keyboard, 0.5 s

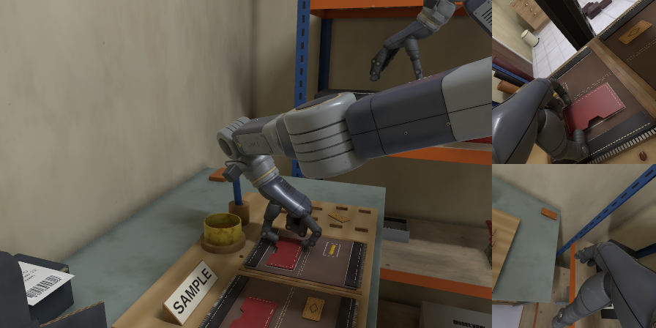R 379 79 1001, 0 100 0, -76 0 65, 96, tips 15 -12 123, 21 106 124, 4 106 125, -13 107 122, -28 104 102. L 86 383 694, 0 100 0, -93 0 36, 29, tips 17 -18 108, 16 -78 108, 7 -45 62, -10 -43 56, -22 -42 51. Base. Camera 1229, 0 29 96, 100 0 0

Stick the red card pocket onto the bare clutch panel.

L> f8 x15
